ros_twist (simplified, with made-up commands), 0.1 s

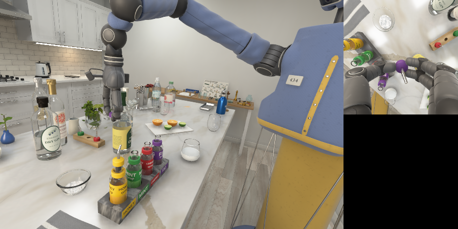R 863 -251 216, 0 -6 -100, 1 -100 6, 19, tips 0 -21 158, 15 20 161, -15 20 161. Base. Camera 967 364 423, -46 -84 -29, -88 46 9

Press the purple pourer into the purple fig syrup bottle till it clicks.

twist: {linear: {x: -0.220, y: 0.111, z: 0.020}, angular: {x: 0.00, y: 0.00, z: 0.22}}
gripper: {position: 0.004}
thumb: {thumb_x: 0.000, thumb_y: 0.000, thumb_z: 0.000}
index: {index_x: 0.000, index_y: 0.000, index_z: 0.000}
middle: {middle_x: 0.000, middle_y: 0.000, middle_z: 0.000}
cmd_vel: {linear: {x: 0.000, y: 0.000}, angular: {z: 0.00}}
